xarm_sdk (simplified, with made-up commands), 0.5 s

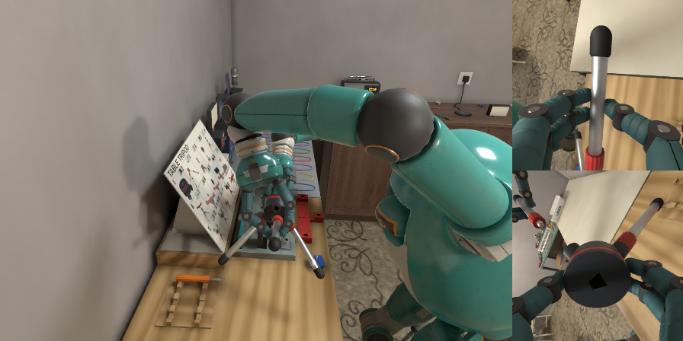R 447 8 255, 3 89 -45, 51 -40 -76, 56, tips 0 -38 145, 12 35 146, -12 34 146. L 451 226 342, -33 43 -84, 94 8 -32, 9, tips 0 13 145, 12 -13 146, -12 -13 146. Base. Camera 453 751 747, 6 -88 -47, -100 -8 1
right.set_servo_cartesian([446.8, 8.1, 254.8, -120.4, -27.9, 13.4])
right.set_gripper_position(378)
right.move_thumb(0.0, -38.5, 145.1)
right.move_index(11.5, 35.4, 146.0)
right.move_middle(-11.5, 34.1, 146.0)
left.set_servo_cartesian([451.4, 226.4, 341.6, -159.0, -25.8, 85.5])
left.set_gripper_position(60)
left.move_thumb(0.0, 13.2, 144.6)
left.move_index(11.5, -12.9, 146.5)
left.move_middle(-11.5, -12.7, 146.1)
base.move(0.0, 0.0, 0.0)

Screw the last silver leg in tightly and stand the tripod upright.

right.set_servo_cartesian([446.5, 7.8, 255.8, -120.2, -28.0, 13.3])
right.set_gripper_position(278)
right.move_thumb(0.0, -0.2, 132.4)
right.move_index(11.5, 4.2, 136.4)
right.move_middle(-11.5, 3.2, 136.4)
left.set_servo_cartesian([451.0, 172.5, 323.7, -159.1, -26.0, 86.5])
left.set_gripper_position(0)
left.move_thumb(0.0, -19.1, 124.1)
left.move_index(11.5, 14.4, 132.0)
left.move_middle(-11.5, 14.2, 132.1)
base.move(0.0, -0.1, 0.0)
